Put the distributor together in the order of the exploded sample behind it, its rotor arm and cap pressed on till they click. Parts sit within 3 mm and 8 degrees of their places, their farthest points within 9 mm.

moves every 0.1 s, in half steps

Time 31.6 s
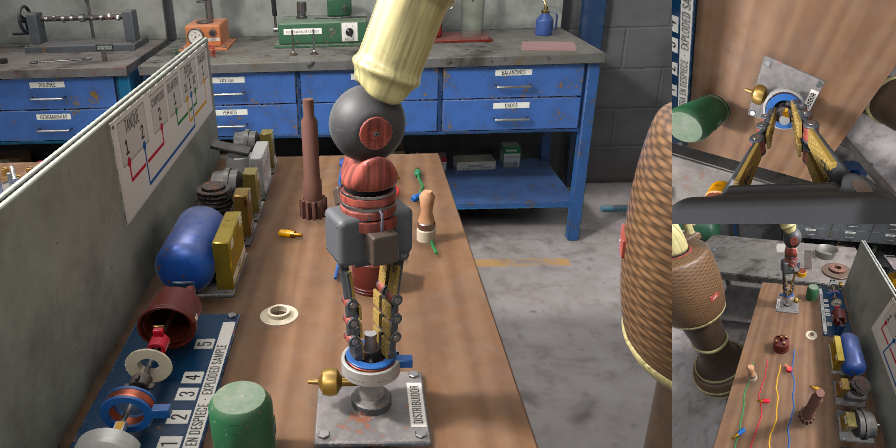C524 R509620429501600500593499537024e556458437

R504496500
R504492500
hold
hold
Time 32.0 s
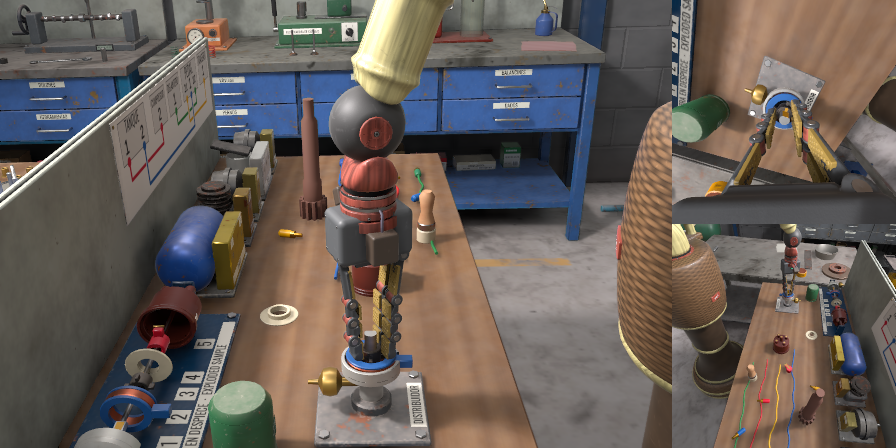C524 R509620429501600500593499537026e557456437

R504492500
hold
hold
hold
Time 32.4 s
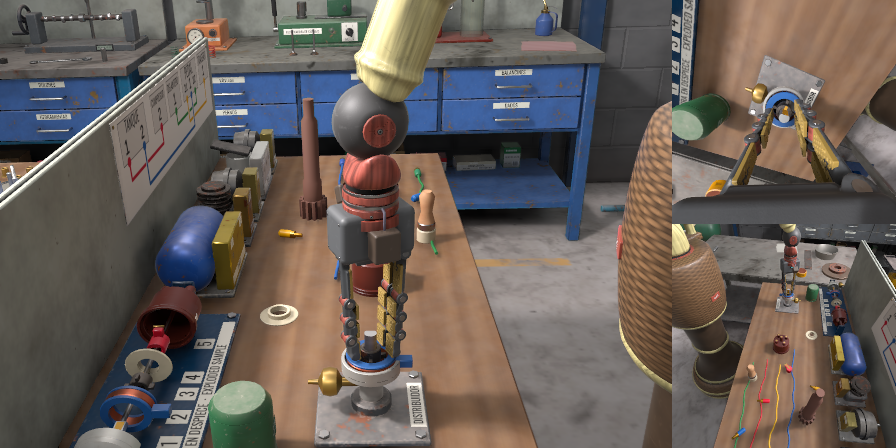C524 R510619428500600500593500537035e557456437

R502474502
R502446502500502500524
R497416508498514500500
R494404521500526500500
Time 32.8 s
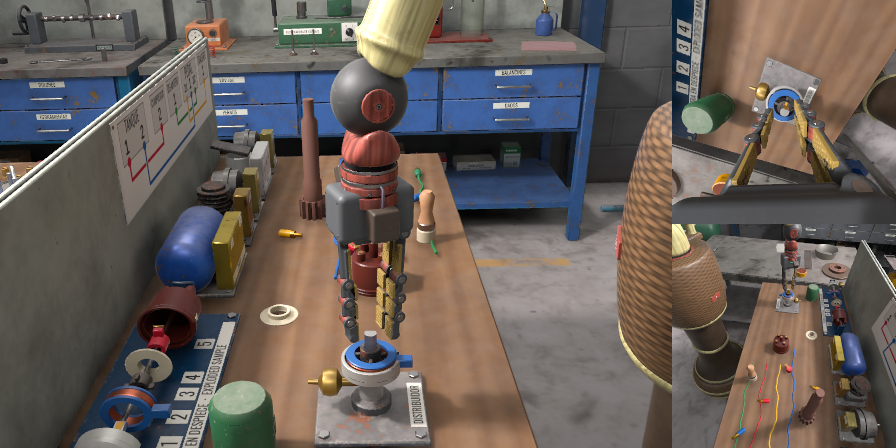C524 R509610429500600500594500534035e561449439

R479416547500544500500
R463444570500556500500
R448484594498566498500
R441512605500572498500
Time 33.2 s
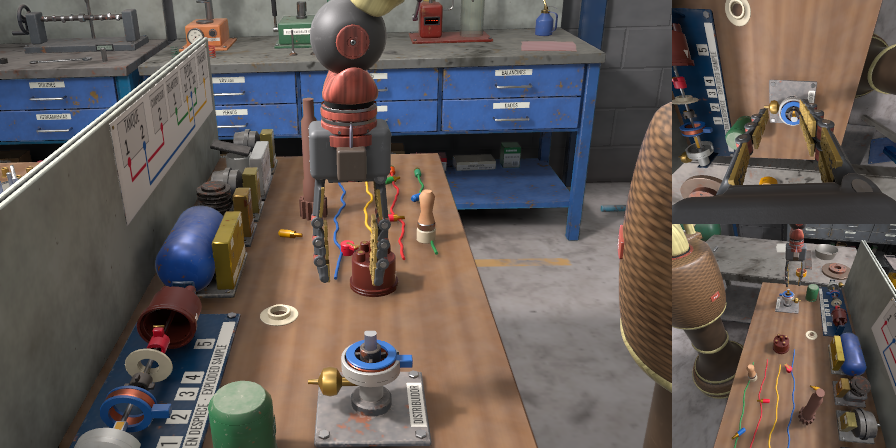C524 R502598441500600500600500498056e563444447

R441536607500574500500
R443546603500574502500
R449554600500576502500
R450558598502576502500
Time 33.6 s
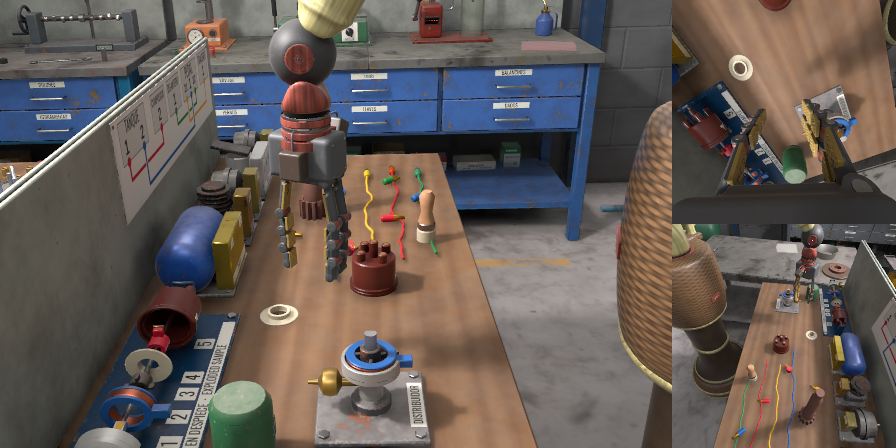C524 R490608462500600499585499448059e554454459

R450568594502574502500
R452574590502574502500
R457580583500572502500
R462578573500566502500
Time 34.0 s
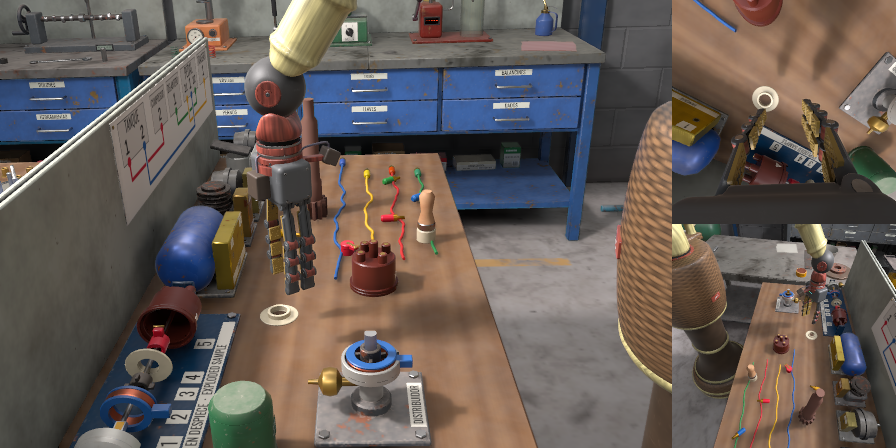C524 R481621478501600500553499415059e545471469

R475570551500548502500
R485552530502528502500
R497528510
hold
